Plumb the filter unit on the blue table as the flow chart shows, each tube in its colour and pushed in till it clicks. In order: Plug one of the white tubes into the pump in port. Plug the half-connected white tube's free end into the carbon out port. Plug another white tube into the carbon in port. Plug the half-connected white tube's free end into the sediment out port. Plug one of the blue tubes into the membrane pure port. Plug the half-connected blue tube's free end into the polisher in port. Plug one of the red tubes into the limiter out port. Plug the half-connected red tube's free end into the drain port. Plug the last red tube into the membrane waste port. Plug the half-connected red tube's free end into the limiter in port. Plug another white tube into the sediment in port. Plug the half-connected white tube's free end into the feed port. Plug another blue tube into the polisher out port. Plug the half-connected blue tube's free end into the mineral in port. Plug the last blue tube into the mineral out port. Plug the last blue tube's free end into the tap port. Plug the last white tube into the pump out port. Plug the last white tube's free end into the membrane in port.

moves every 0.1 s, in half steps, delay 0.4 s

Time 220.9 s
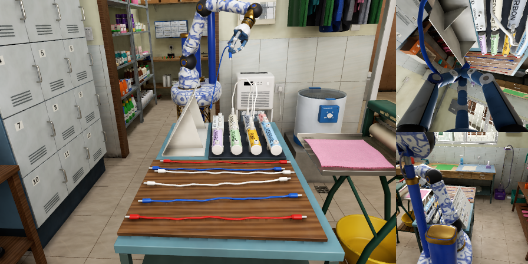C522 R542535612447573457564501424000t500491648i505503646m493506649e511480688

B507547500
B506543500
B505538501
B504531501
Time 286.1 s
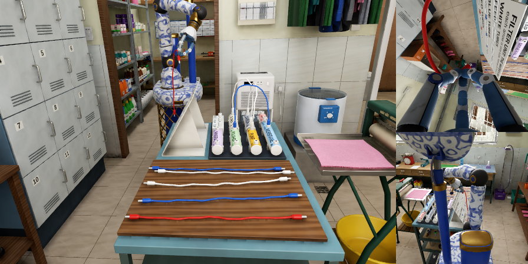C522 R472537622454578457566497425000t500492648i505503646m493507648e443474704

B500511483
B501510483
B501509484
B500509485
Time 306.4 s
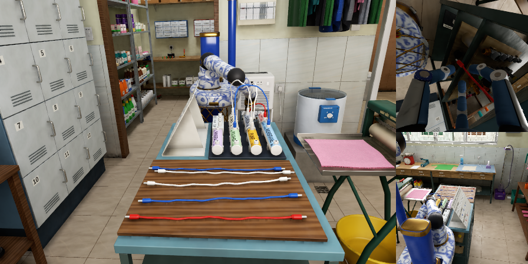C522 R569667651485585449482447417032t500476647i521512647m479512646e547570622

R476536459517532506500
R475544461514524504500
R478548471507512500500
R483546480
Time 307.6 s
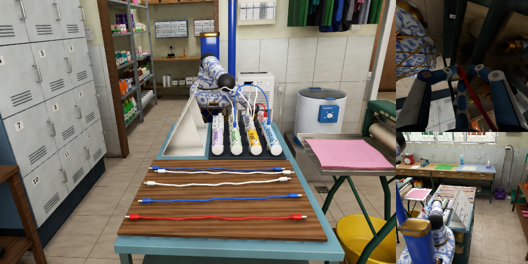C522 R561684639471589466464456417024t500480647i517510647m482510646e533577618

Rt500504498i494497497m505497498
Rt500512493i484491490m516491490
Rt500519487i474486480m525486481
Rt500521487i472485478m528484479e519482501
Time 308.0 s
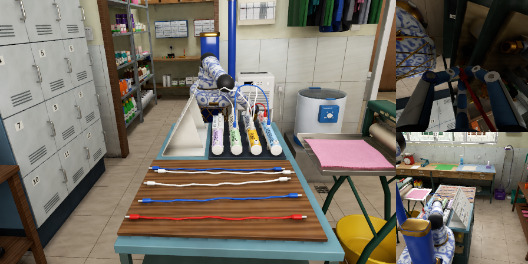C522 R560685639471589466464457417014t500486647i513507647m486509647e532578618

Rm527485480e544460504
R501500502e562450510
Re561448513
Re541466511
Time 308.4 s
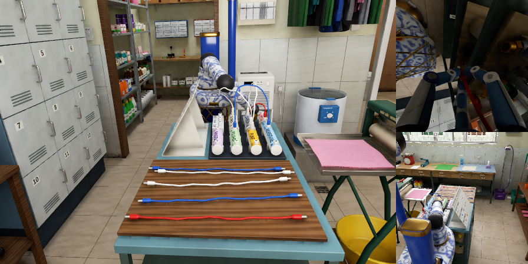C522 R560685639471589466464457417010t500488646i511506646m487507646e532578618

hold
hold
hold
R500486504
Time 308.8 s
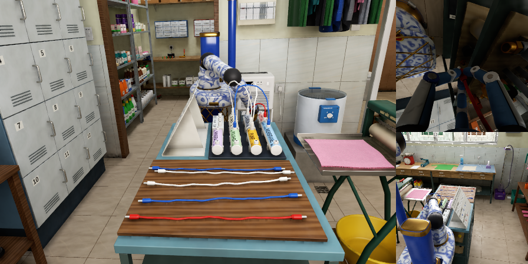C522 R561685639471589465465456417009t500489645i511505646m488507646e543569620

R502470511
R501446518502500499500
R504426519504500500500
R506410515507498500500
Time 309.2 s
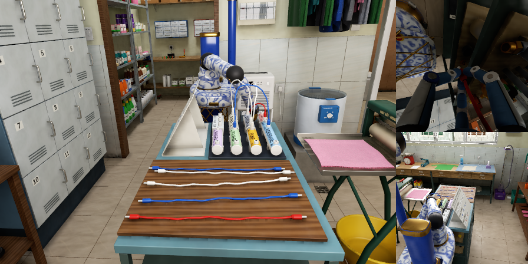C522 R561685639471589466464457417009t500489645i511505646m488507646e545567621

R511400507512498500500
R513394499515496503500i472487479m527486480
R513390495517496502500e445406497
R515392494519496501500
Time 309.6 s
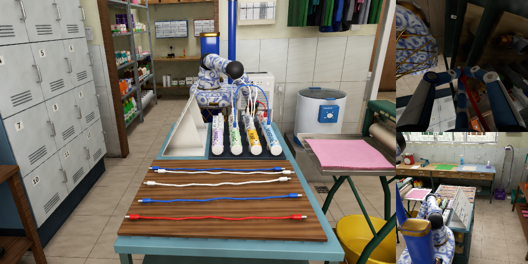C522 R561677642472590466464458417009t500489645i511505646m488507646e544559620

R515398494519496501500
R511420496515496503500
R507446496510498501500
R503472498
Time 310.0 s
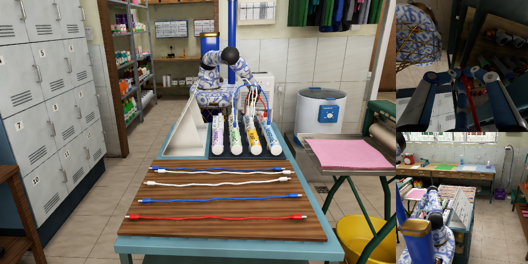C522 R564653643473593475467466412008t500489645i511505646m488507646e536540619

R502490499503500501500
Re498508497
hold
hold
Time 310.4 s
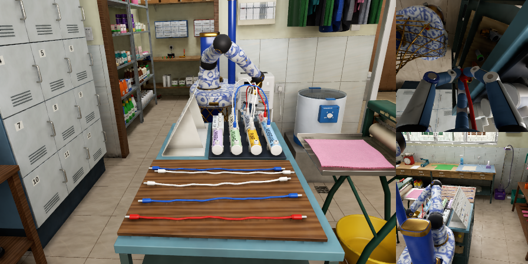C522 R566636643473595484469476408008t500489645i511505646m488507646e527526621

Re505494504
Re525460523
Re549428548
Rt500519489i471488479m528486480e560418562
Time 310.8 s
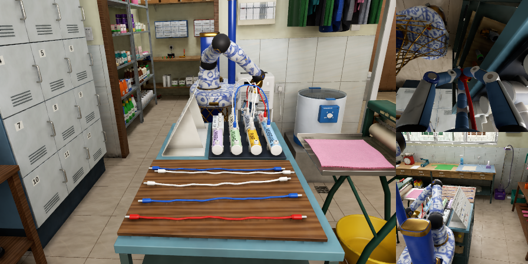C522 R566635642473595485469477408008t500489645i511505646m488507646e526526621

Re561426569
Re558436572
Re556448572
Re554456573
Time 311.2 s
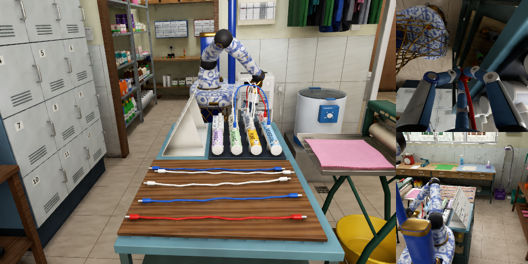C522 R566635642473595485469476408008t500489645i511505646m488507646e532519626

Re552466569
Re546474563
Re529486541
R500498500
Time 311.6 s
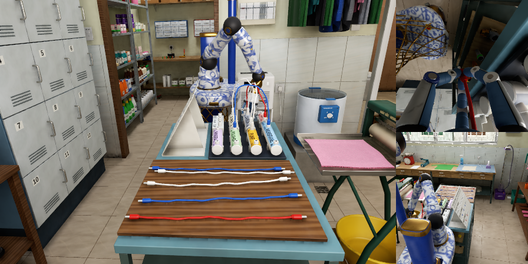C522 R566635642473595485469476408008t500489645i511506646m488507646e544505640

hold
hold
hold
R497476499504498500500
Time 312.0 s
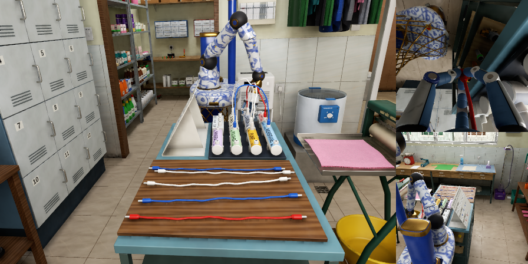C522 R566635642473595485469477408008t500489645i511506646m488507646e553500652

R494446497509496499500
R487408494514496501500
R483380491519496501500
R486362487521494500500t500518489i471488479m528487479
